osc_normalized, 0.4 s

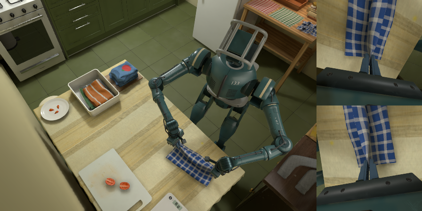R 495 -53 836, -3 28 -96, 100 -3 -4, 5. L 507 203 831, -7 -19 -98, -100 7 5, 5. Base. Camera 1090 219 2180, -47 -34 -82, -59 80 1

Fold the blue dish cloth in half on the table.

[-0.107, -0.005, -0.201, -0.001, 0.037, -0.002, 0.92, -0.103, -0.004, -0.198, -0.001, 0.037, -0.022, 0.92, 0.000, 0.000, 0.000]
